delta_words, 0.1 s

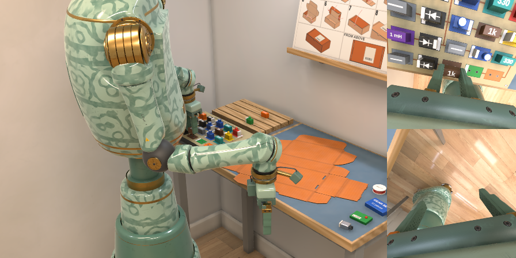R 137 869 1244, 0 100 0, -2 0 -100, 110. L -66 893 1883, 8 100 5, 59 -1 -81, 31. Base. Camera 927, -3 43 90, 100 7 0

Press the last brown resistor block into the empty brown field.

R right 0 L down 10 close 30 B500500500
